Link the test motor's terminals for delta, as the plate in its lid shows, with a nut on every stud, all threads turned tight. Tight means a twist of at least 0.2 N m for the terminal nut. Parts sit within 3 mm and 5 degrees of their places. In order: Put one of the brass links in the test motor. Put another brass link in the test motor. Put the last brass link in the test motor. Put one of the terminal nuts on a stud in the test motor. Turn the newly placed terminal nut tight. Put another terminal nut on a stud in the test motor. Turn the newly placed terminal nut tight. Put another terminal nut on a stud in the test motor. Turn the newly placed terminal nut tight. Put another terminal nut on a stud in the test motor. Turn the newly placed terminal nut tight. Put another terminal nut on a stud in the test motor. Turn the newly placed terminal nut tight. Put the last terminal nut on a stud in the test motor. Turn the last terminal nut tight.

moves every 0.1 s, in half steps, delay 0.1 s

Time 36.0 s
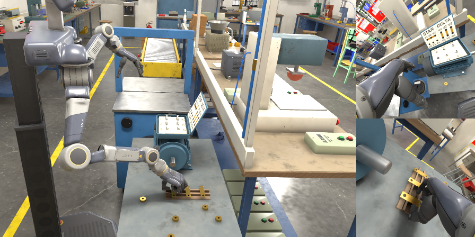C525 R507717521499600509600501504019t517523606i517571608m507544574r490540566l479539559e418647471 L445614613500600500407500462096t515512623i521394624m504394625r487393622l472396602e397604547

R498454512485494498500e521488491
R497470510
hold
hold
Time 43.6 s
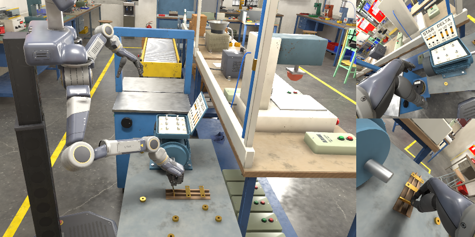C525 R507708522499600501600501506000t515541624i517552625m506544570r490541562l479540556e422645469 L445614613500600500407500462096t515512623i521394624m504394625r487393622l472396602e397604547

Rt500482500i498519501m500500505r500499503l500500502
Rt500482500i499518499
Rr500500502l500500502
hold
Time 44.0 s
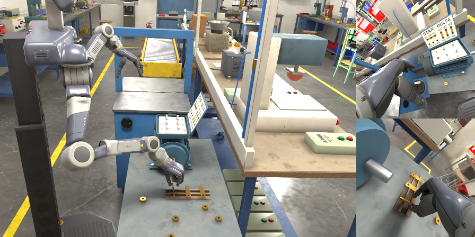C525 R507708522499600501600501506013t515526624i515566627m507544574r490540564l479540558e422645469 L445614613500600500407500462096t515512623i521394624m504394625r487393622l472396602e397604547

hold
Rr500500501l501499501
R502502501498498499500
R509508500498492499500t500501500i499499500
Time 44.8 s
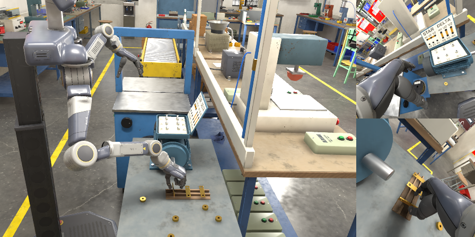C525 R509713522499600500599501512020t515522624i515571625m507544574r490540566l479539560e424644469 L445614613500600500407500462096t515512623i521394624m504394625r487393622l472396602e397604547

R505508503
R508502502
R508498502
R508498502
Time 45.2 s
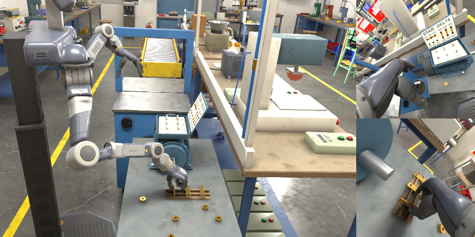C525 R511715522499600500599501513020t515522624i515571625m507544574r490540566l479539560e426645470 L445614613500600500407500462096t515512623i521394624m504394625r487393622l472396602e397604547

R506498501
R502496501e509494496
R495488502
R488478500
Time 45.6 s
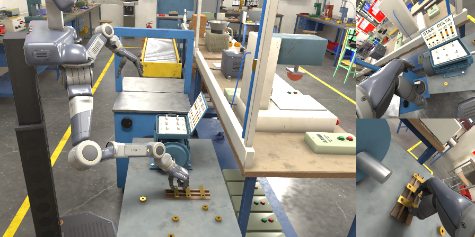C525 R512714522499600500599501513020t515522624i515571625m507544574r490540566l479539560e428644470 L445614613500600500407500462096t515512623i521394624m504394625r487393622l472396602e397604547

R485472498
R483470497
R487478499
hold
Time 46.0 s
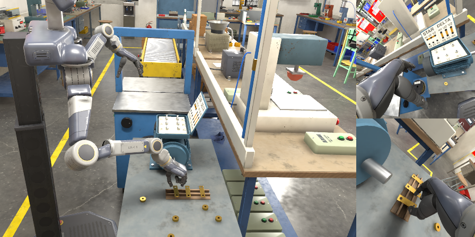C525 R510709522500600500599500512020t515522624i515571625m507544574r490540566l479539560e426643468 L445614613500600500407500462096t515512623i521394624m504394625r487393622l472396602e397604547

hold
R499512502500498500500
R498524503
R498532503
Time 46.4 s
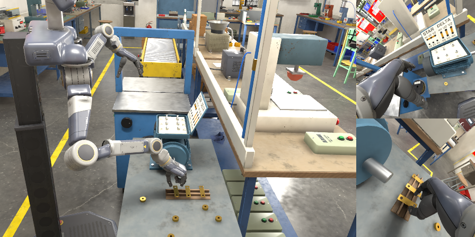C525 R510710522499600500599501513020t515522624i515571625m507544574r490540566l479539560e425642467 L445614613500600500407500462096t515512623i521394624m504394625r487393622l472396602e397604547

R496532503501500498500t501502500i500497500
R497526501t500503500i500496499m500500499r500500499l500500499
R498518499499500497500t500502500i500497500m499500500r500501500l500500499
R499510502t500503500i500496500l500500501
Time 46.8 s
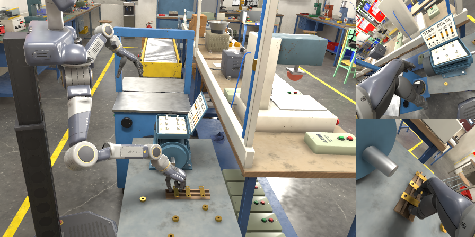C525 R509717522500600501599500513017t515524624i515568625m507544574r490540566l479539559e424645470 L445614613500600500407500462096t515512623i521394624m504394625r487393622l472396602e397604547

R498506499t500503500m500500501l500500501
R499502502501500498500t500503500i500496500
Rt500503500i500495500
R497498501499500497500t500503500
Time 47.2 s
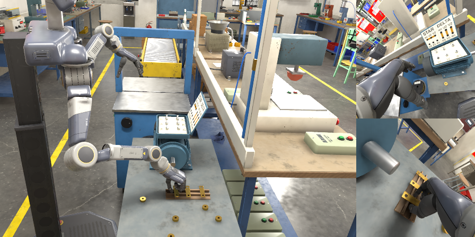C525 R510718522501600501599499514012t515527624i516565625m506544574r490541566l479539560e424646471 L445614613500600500407500462096t515512623i521394624m504394625r487393622l472396602e397604547

Rt500503500i500495500r500499500
R497498501501500498500t500503500i500495500
Rt500501500i500498499
Rt500504499i500496498m500500498r500500498l500500498
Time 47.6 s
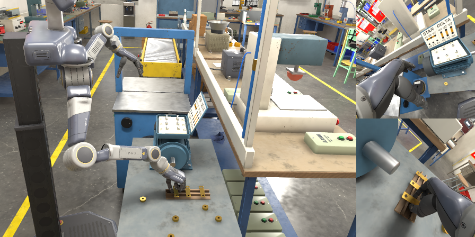C525 R510718522503600501599497513008t515529624i515561626m506544574r490540566l479539560e423646471 L445614613500600500407500462096t515512623i521394624m504394625r487393622l472396602e397604547

Rm500500497r500500497l501500497
Rt500506499i501495499r500500497
Rm500500497r500500497l501500498
Rm500500497r500501498l500501498
